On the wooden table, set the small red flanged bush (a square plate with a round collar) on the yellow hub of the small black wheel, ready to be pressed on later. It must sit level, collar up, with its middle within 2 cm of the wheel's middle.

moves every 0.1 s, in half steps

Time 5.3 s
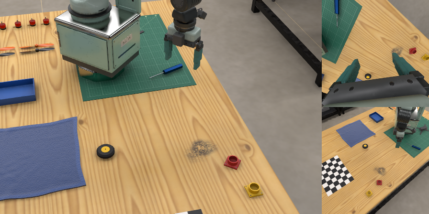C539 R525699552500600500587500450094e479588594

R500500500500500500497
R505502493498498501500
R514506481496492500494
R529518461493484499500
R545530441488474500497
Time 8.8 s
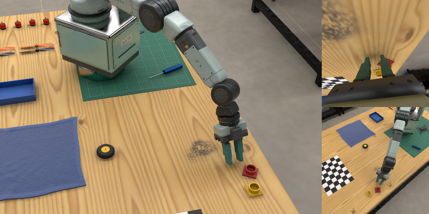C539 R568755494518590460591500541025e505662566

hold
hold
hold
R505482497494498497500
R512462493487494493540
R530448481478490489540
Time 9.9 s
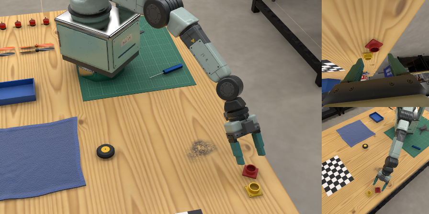C539 R579745487532576444587500549070e509661570

hold
hold
hold
R503514496
R505530493
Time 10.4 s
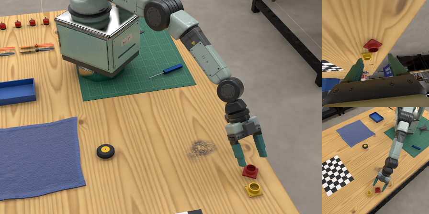C539 R580747486532576443587500550070e509663570

R503544494
R503542496500500500488
R502530499
R500516500
hold
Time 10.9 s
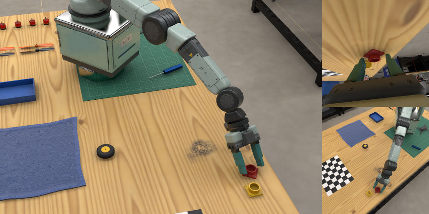C539 R581755485532576443587500550058e508676569

hold
hold
R500500500500500500466
hold
R500502500
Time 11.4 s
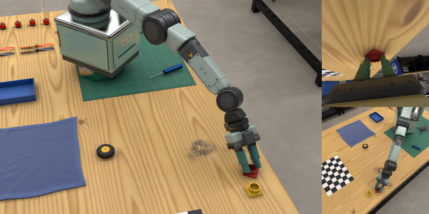C539 R581755485532576443587500550033e508676569

hold
hold
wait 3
R496486500
R485470502
R465452503
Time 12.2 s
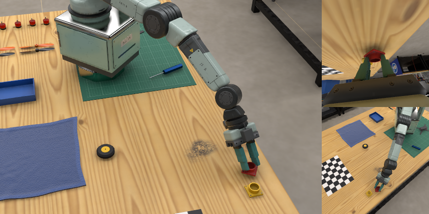C539 R579751485533575443587500550032e508670569

R443450509
R422450512
R402458513
R386466513
R383476517
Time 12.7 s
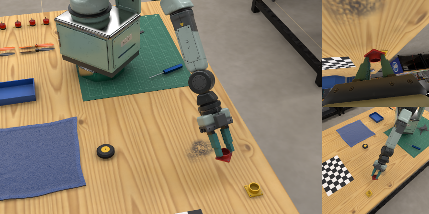C539 R555739489533575443587500550032e507640572

R386484518
R385488516
R383492515e480456502
R383496515
R381498516
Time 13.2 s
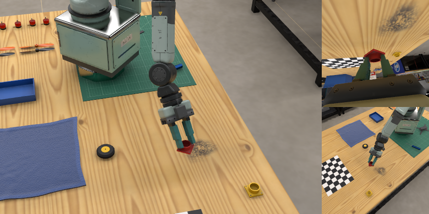C539 R525737494533575443587500550032e502626574

R383500515
R383504515e470484480
R383506515e468490476
R383508515e466496471
R383510515e460500465
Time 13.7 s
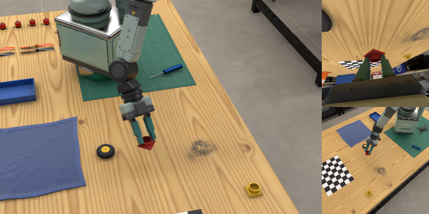C539 R495738499533576443587500550032e494622568

R387512515e458506462
R389516514e457512460
R398516514e460518461
R411518513
R434516509
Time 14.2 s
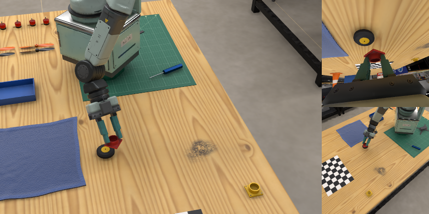C539 R469742503533576443587500550032e483625559

R455514505
R476508502
hold
R498500501
R500500500
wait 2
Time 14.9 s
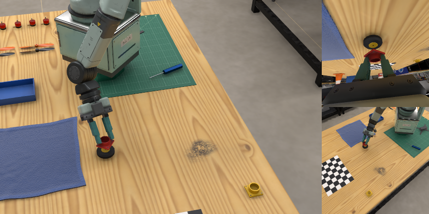C539 R464743503533576443587500550032e479627556

R500502500
R498512505
R496524509
R495532507e508534489
R497530502
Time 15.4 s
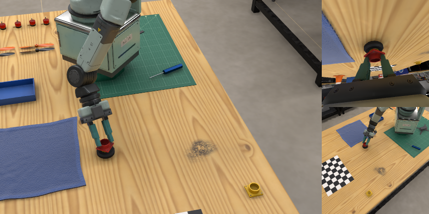C539 R464748505533576443587500550032e480631554

R498520501
R498510501
hold
hold
R500500500500500500512
hold
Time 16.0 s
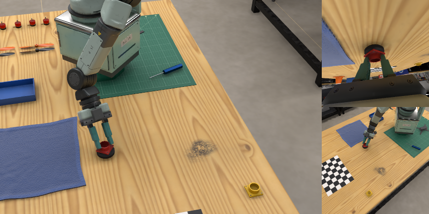C539 R463750505533576443587500550032e480634553

hold
hold
R500498500500500500526
R501486502
R499468503500500500536
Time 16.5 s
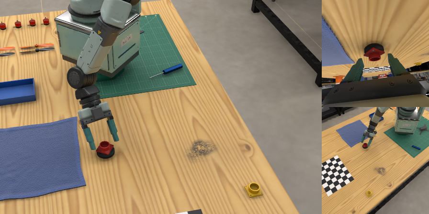C539 R464748505533576443587500550077e480633553

R492440511
R487420521e488424532
R482414533e486420537
R478426538e484428537
R482452529
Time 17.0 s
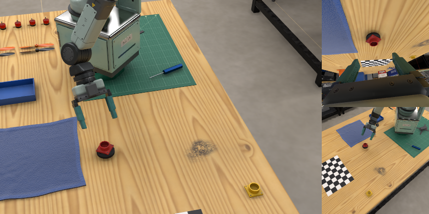C539 R459730512532576443587500550094e477615561

R489476518
R495492507
hold
hold
hold
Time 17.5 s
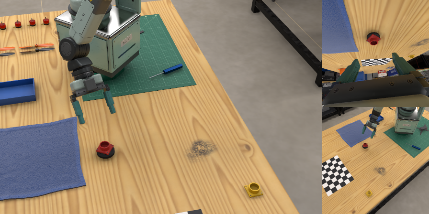C539 R458728514533576443587500550094e475612563

hold
hold
hold
hold
hold
